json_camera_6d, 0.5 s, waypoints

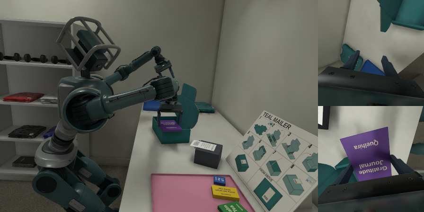R 55 100 1154, -8 97 24, -97 -2 -23, 105. L 67 -190 1473, 42 83 36, -87 49 -11, 64. Base. Camera 502, 7 -97 -25
{"right": {"position": [0.055, 0.100, 1.154], "rotation": [0.219, 0.251, -0.943, -0.973, -0.021, -0.232], "gripper": 0.105}, "left": {"position": [0.067, -0.190, 1.473], "rotation": [0.264, 0.262, -0.928, -0.867, 0.486, -0.110], "gripper": 0.064}, "base": [0.000, 0.000, 0.000]}

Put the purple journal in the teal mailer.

{"right": {"position": [0.064, 0.069, 1.297], "rotation": [0.255, 0.257, -0.932, -0.964, -0.005, -0.265], "gripper": 0.100}, "left": {"position": [0.067, -0.190, 1.473], "rotation": [0.264, 0.261, -0.929, -0.867, 0.486, -0.110], "gripper": 0.064}, "base": [0.000, 0.000, 0.000]}
